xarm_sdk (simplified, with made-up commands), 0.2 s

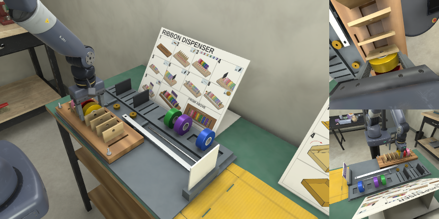R 431 143 67, 0 0 -100, -100 0 0, 73. Base. Camera 121 -549 637, 55 56 -61, 72 -70 1
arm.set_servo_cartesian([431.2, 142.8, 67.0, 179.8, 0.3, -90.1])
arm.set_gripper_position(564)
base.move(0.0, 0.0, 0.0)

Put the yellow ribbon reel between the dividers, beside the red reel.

arm.set_servo_cartesian([430.9, 143.1, 66.5, 179.8, 0.2, -90.0])
arm.set_gripper_position(680)
base.move(-0.2, 0.0, 0.0)
